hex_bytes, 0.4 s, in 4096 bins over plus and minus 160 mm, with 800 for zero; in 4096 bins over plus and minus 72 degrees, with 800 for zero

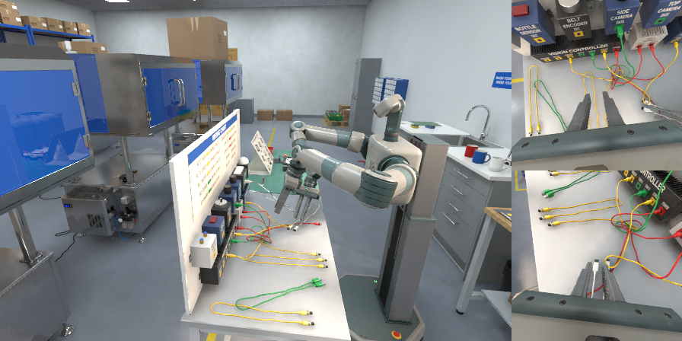R 227 737 1274, -35 79 -50, -82 0 57, 25. L 96 565 1050, -34 94 5, 12 -1 99, 30. Base. Camera 1623, 0 35 94, 100 0 0

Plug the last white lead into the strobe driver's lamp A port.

76D7FE9F07FA8067FBCD8803800804800800800C4D800800800
